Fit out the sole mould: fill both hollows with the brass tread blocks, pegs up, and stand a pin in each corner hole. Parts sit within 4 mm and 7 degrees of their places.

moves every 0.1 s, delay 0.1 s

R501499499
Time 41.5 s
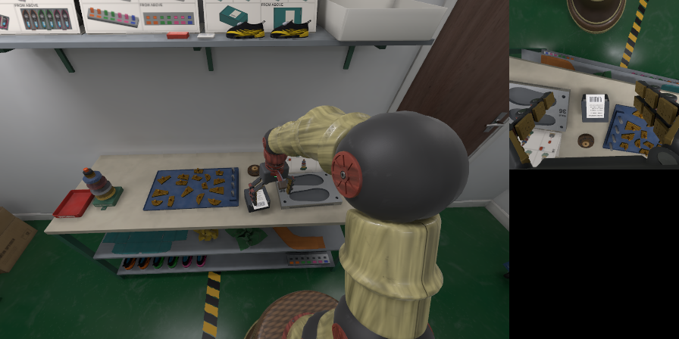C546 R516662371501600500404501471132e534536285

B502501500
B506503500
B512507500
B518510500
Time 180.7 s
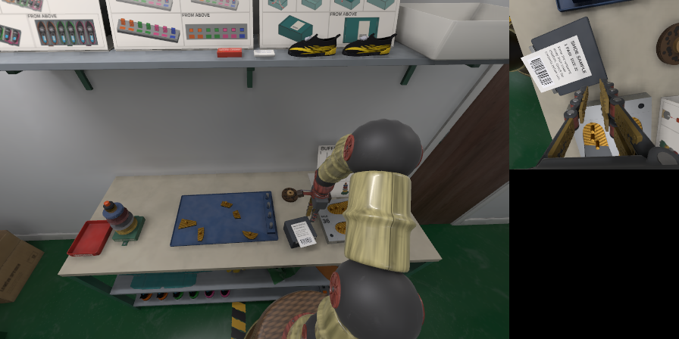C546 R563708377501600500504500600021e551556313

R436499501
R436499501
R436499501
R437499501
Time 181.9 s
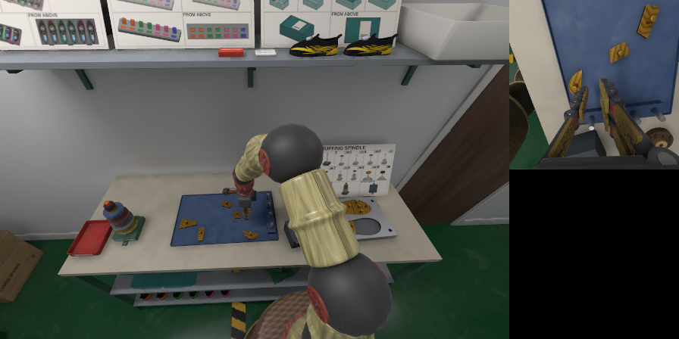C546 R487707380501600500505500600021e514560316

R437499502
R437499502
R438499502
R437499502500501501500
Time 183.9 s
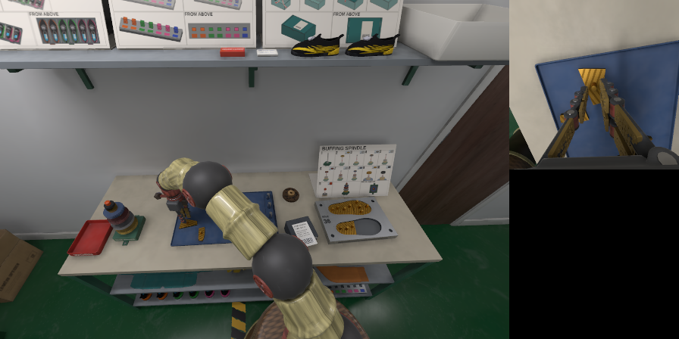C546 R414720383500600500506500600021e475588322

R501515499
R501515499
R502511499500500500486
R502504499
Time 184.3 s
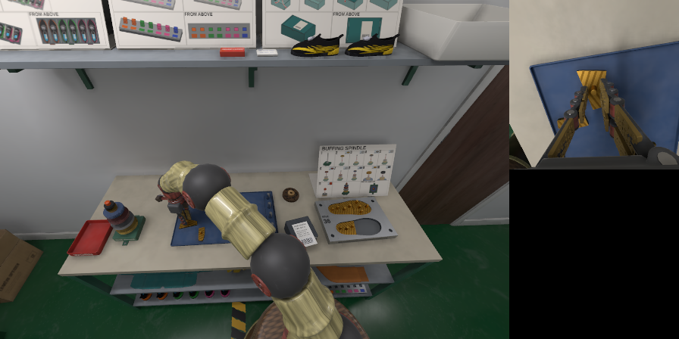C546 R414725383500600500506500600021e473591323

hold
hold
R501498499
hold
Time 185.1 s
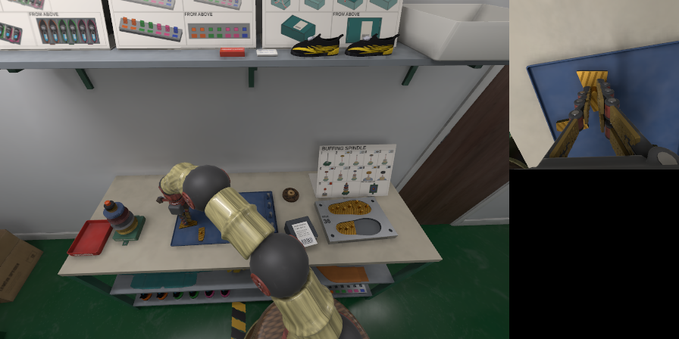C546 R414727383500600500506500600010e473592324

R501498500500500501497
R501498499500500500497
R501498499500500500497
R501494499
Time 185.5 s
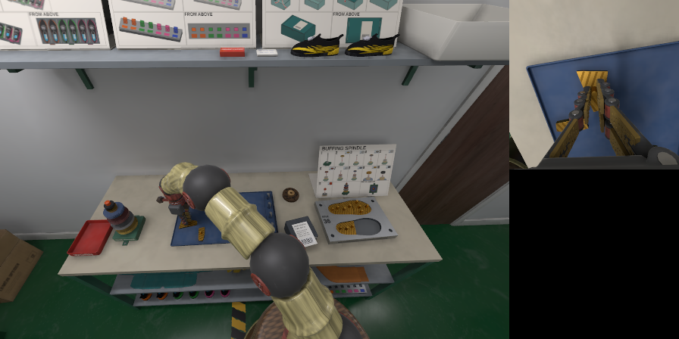C546 R414727383500600500506500600010e473592324

R501487499500500500497
R505476499500499500497
R512465499500498500497
R524458498500497500500
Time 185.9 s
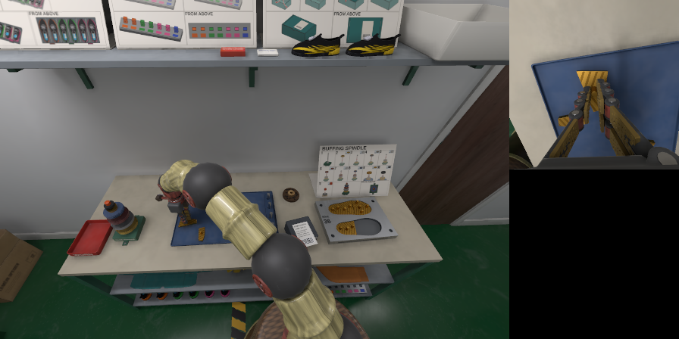C546 R415722382500600500505500600010e475589322

R536456498500494500500
R546461498500492500500
R549470498500491500500
R550481497499490499500
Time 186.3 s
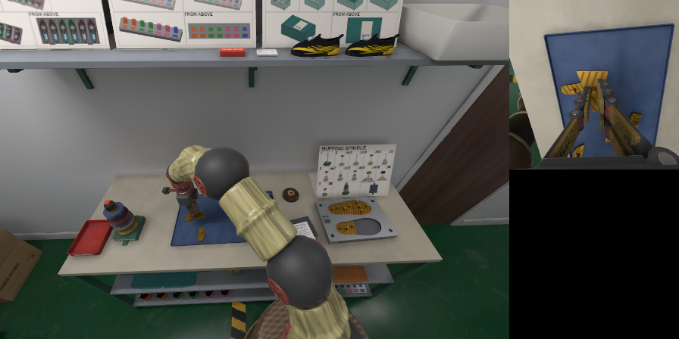C546 R429706382499600501497499600010e484574319

R549490497499490499500
R549496497500490499500
R549498497500489499500
R550498497500489499500
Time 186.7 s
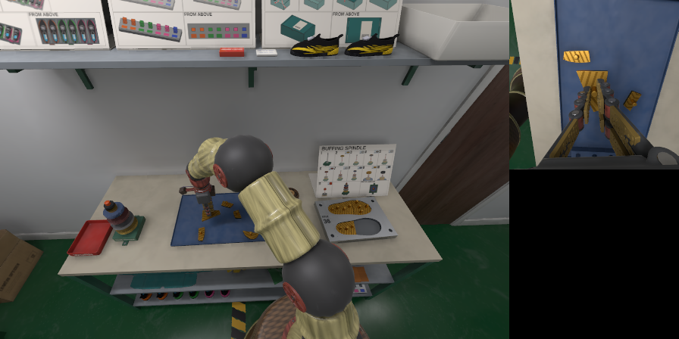C546 R449703381499600500483500598010e496565316

R550498497500490500500
R549497497500490500500
R549497497500490499497
R548497497500490499497
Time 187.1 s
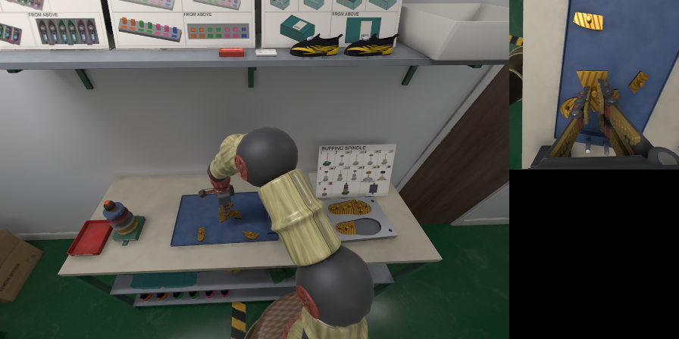C546 R468703380499600500468500595010e505560315

R548498498500490499500
R549498497500490499497
R549498497500490499500
R549497498500490500500
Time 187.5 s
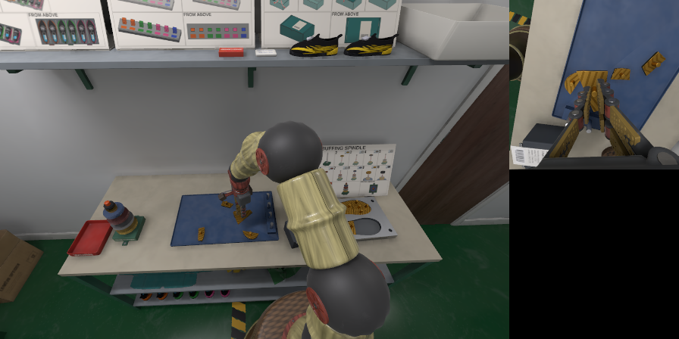C546 R487703379500600500455500589010e515557314

R549497497500490500497
R549498497500490499500
R548498497500489499500
R548498498500489499500
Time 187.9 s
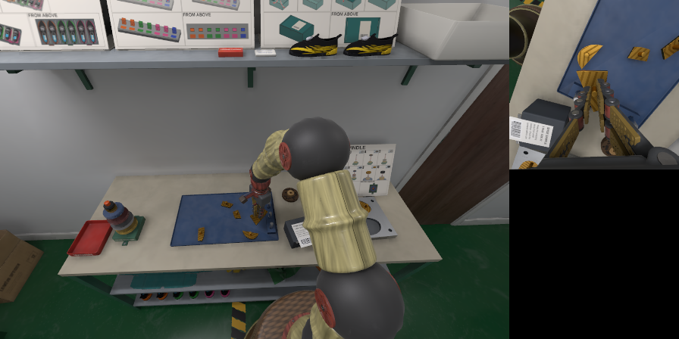C546 R507703378499600500442500582010e524554312

R549497498500490499500
R549497497500490499500
R548497497500490499500
R548498497500490499500
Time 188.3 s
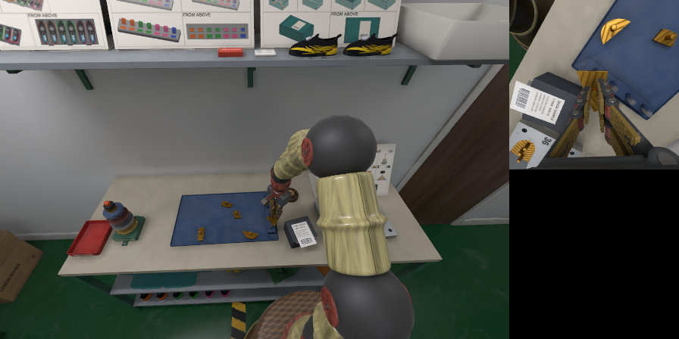C546 R526703377499600500431500572010e533553311

R548498498500490499500
R548498498500490500500
R548498498500490500500
R548498497500490499500
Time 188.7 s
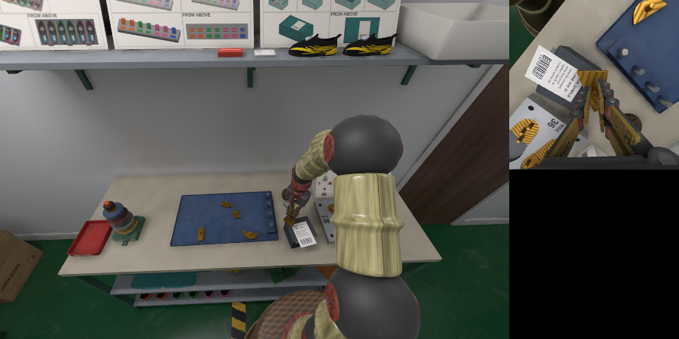C546 R546703377499600500421499562010e542552311

R548498497501490499500
R547498498501490499500
R547498498500490499500
R547497498500490499500
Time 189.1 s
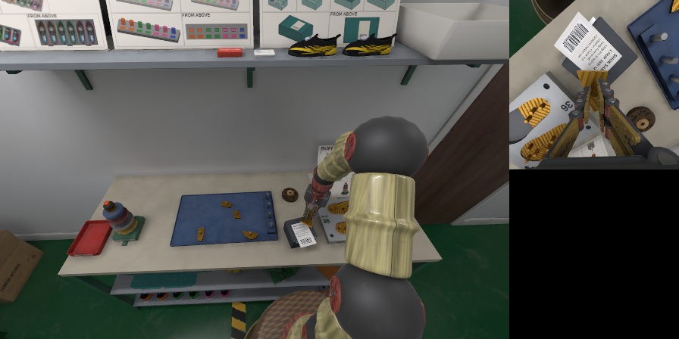C546 R565703376499600500413499550010e551553310

R548498497500490499500
R548497498500490499497
R547497497500490499497
R547497498500490499497
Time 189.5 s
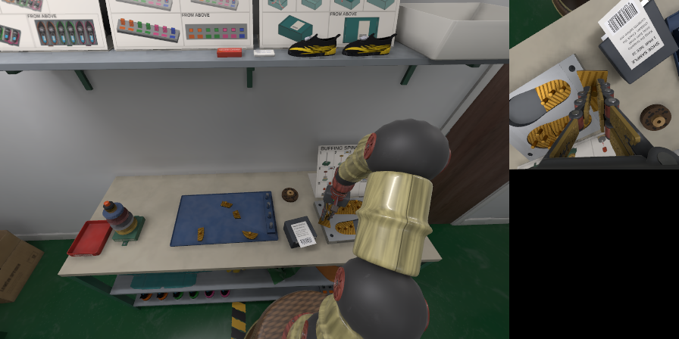C546 R585703375499600500407499537010e560554311

R547498498500490499500
R547498498501490499497
R547498497501490499497
R547503498500490499500
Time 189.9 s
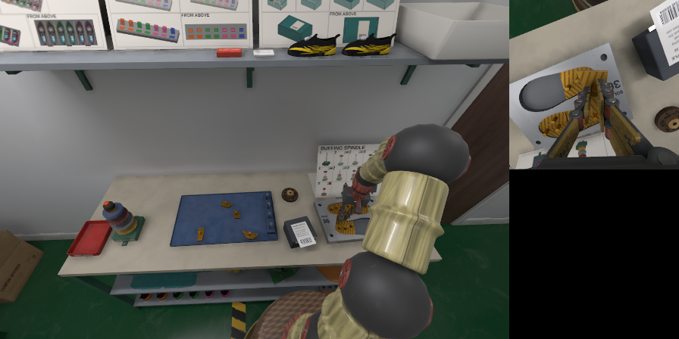C546 R604704374499600500403499523010e569557311

R547511498500490499497
R545519498500490499500
R542521498501491499500
R530516498500493499500
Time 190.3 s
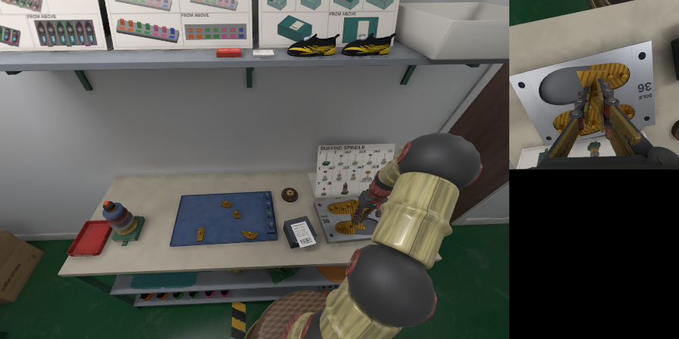C546 R623710373499600500400499509010e580563314

R514506498
hold
hold
R498498499
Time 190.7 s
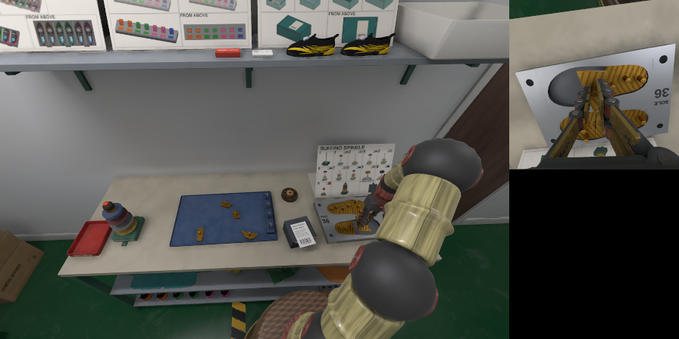C546 R628713373500600500400500504010e584567315

hold
Re503498505
R500498500
hold
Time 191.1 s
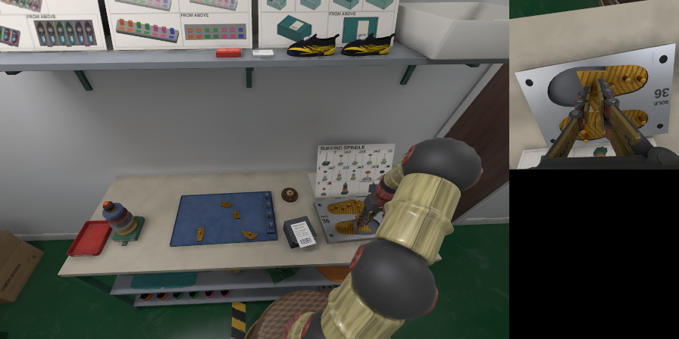C546 R628713373500600499400500504010e585567316

hold
hold
R504500498501499500500
R509502498501498500500
R508501498
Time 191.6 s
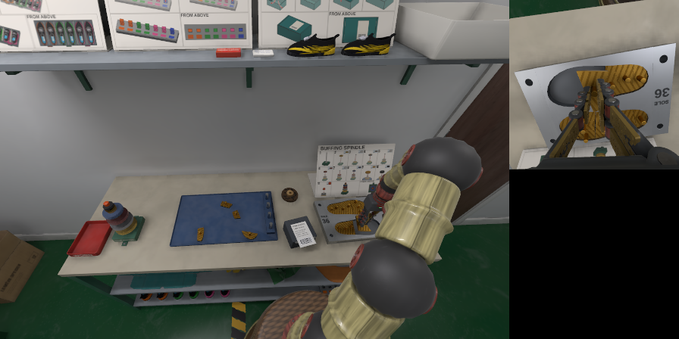C546 R629714373500600500400500504010e585567316

R503498499500499499500
hold
hold
hold
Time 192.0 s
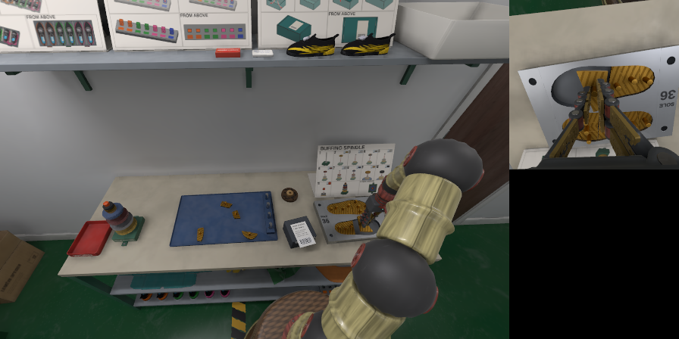C546 R631715373500600500400500502010e586568316

hold
hold
R500496498
hold
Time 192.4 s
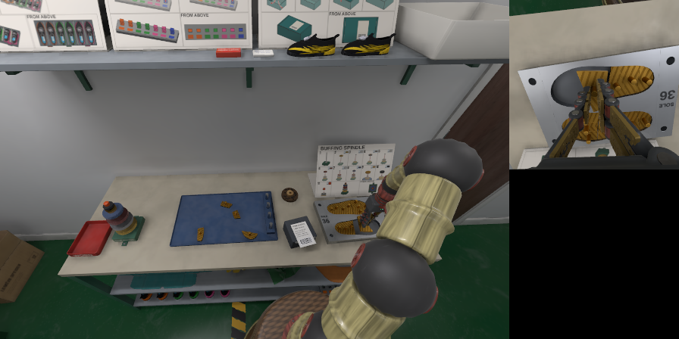C546 R631715373500600500400500502010e586568316

hold
hold
hold
R499502499
R499507499
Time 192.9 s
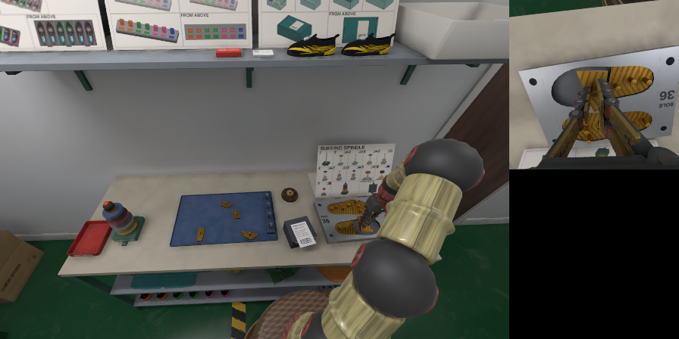C546 R631714373500600500400500502010e586568316

R499511499
R500511499
R500510499
R499508498
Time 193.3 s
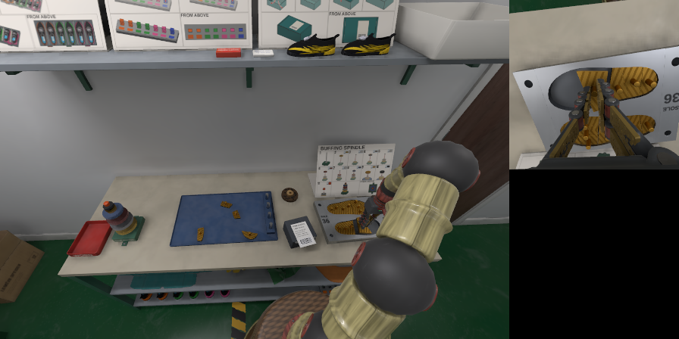C546 R631719373500600500400500502010e588571318

R498506498
R497504498
R495502498
R494500498
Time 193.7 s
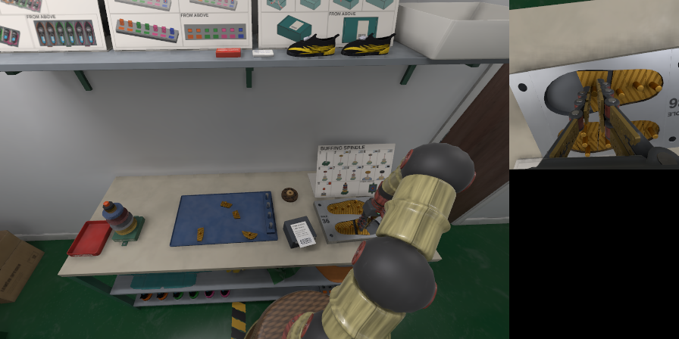C546 R631723372500600500400500502010e588573319

R494499498
R495498498
R497498498
hold
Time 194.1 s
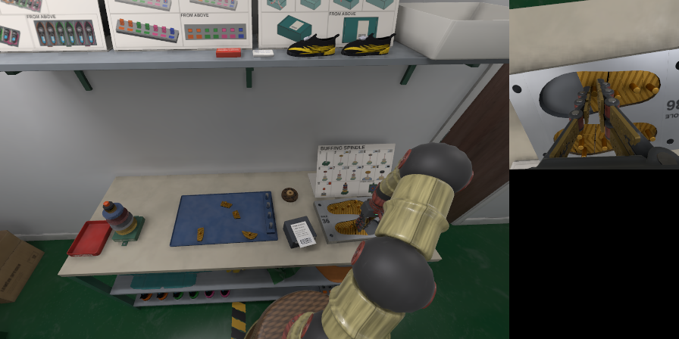C546 R629724372500600500400500502010e588573319

R499499499500500500497
R499498499500500500497
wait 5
R499499499500500500511
R499500499
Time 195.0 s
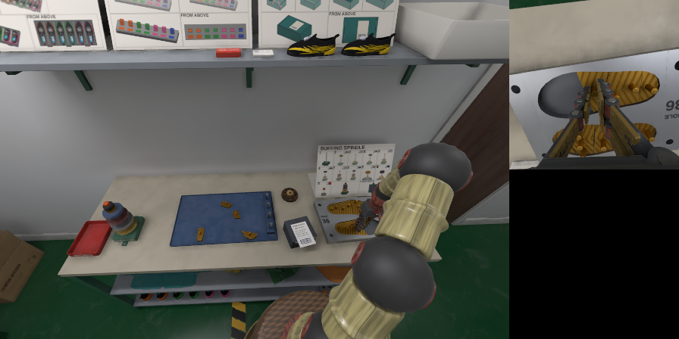C546 R628724372500600500400500502010e588573319

hold
hold
hold
R500497498
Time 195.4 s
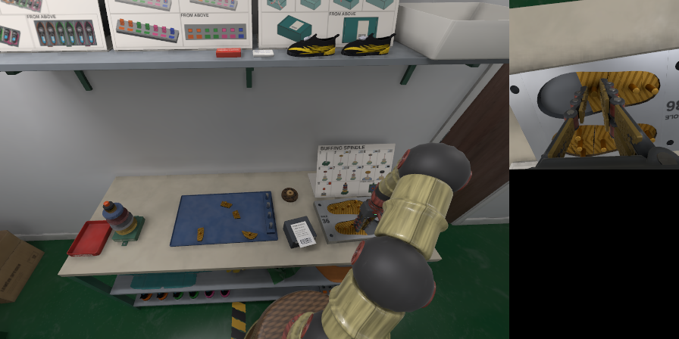C546 R628724372500600500400500502021e588573320

R500490498
R499481498
R494470499
R486465499
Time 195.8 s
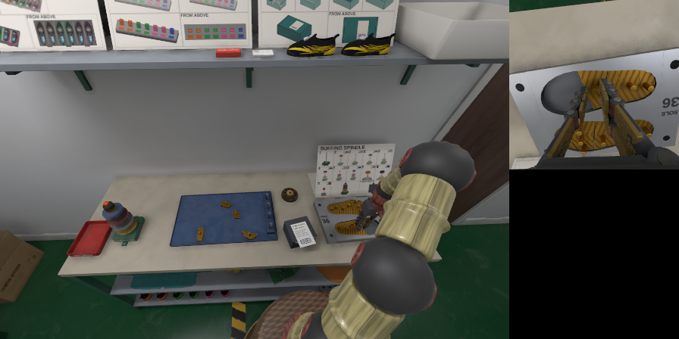C546 R628720372500600500400500502021e587571318

R473466498
R461474497
R453486497
R451494497
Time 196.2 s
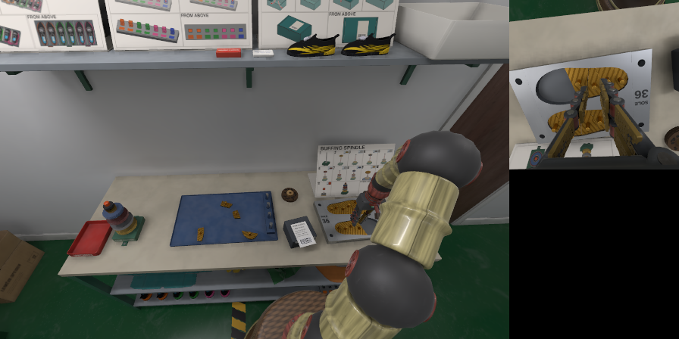C546 R616708372501600500400501502021e578562313

R451499497
R452499497
R451499496
R451498496500501501500
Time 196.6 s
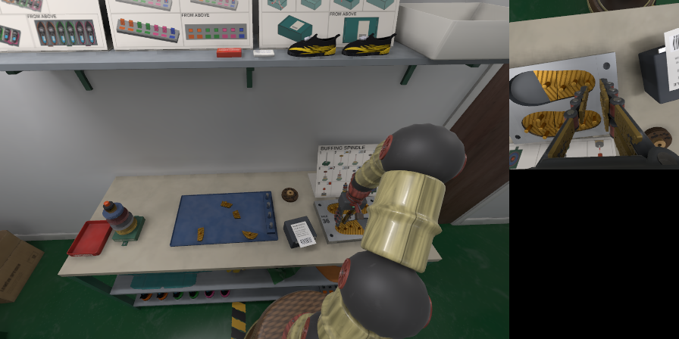C546 R597708371501600500400501502021e568557312

R451498496
R451498497
R451498497
R451499497
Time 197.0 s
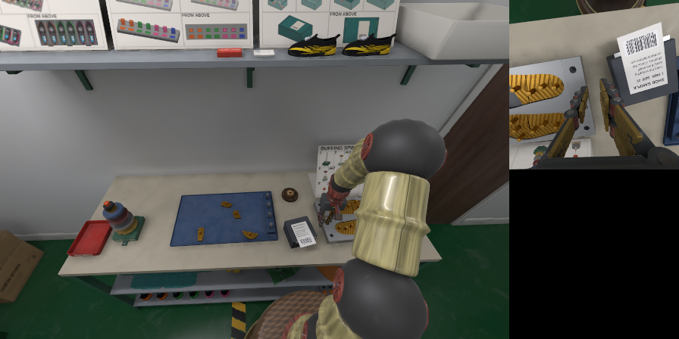C546 R577708370501600500400501503021e558554311

R451499497
R451499497500501501500
R452498497
R452498497
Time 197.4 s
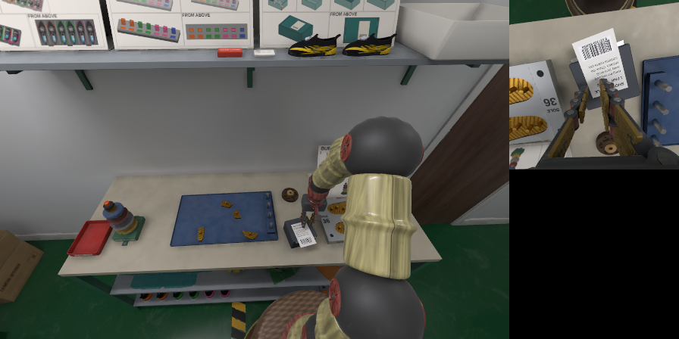C546 R557708370501600500400501504021e549553310

R451498497
R451498497
R451499497500501501500
R452499497
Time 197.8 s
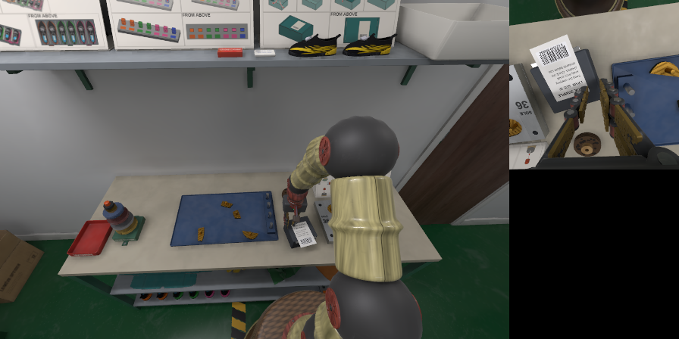C546 R538708369501600500400501504021e540552309

R451499497
R451500498
R452506498
R452514498
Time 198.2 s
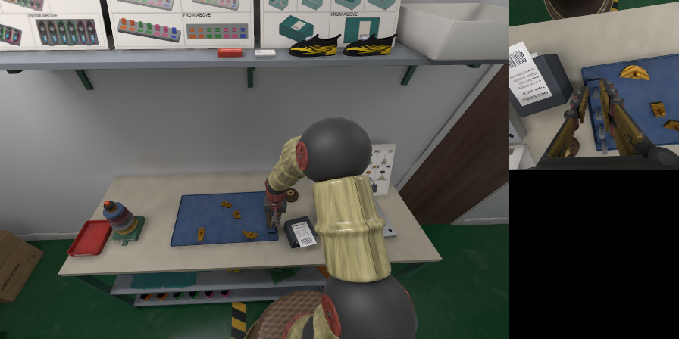C546 R518708368502600500400502505021e530552309

R453523498
R455527498
R464522498
R476512499
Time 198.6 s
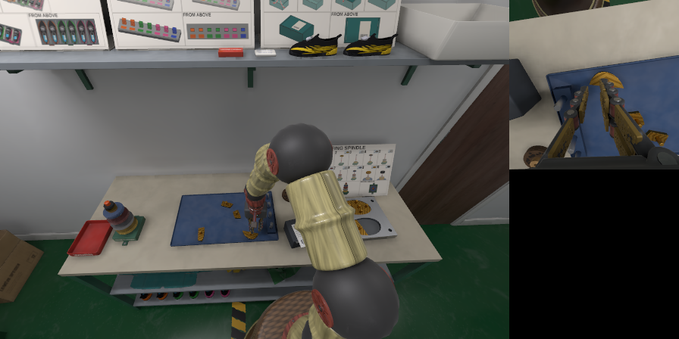C546 R499718367502600500400502505021e519558314

R489504499
hold
hold
hold
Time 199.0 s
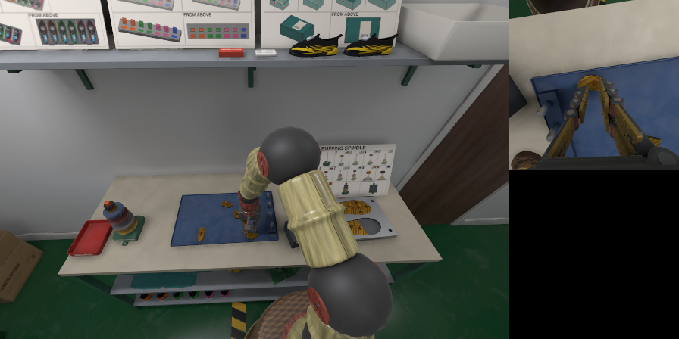C546 R494720367501600500400501505021e515561316

hold
hold
R501499500
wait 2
R502498500
hold
